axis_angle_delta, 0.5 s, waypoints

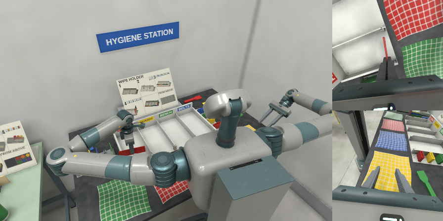R 377 -532 122, -13 76 -64, 99 17 0, 54. L 430 346 110, 1 0 -100, -100 2 -1, 3. Base. Camera -376 334 982, 78 -20 -60, -28 -96 -4

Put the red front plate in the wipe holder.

right position: 0.0 0.0 0.0; rotation: 0.17 0.99 -0.04 0.1
left position: -1.8 -3.3 -2.4; rotation: -0.02 0.02 1.00 11.6; gripper: 0.0
base: 0.0 0.0 0.0
